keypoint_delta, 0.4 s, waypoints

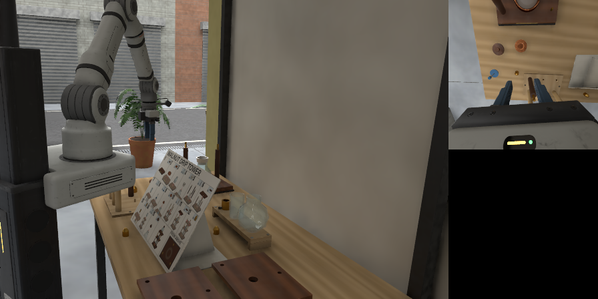R -318 314 1592, 1 100 0, 55 0 -84, 46. Base. Camera 1293, 1 22 98, 100 -3 0

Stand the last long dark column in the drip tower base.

R450512444472501460527501536 B500500500
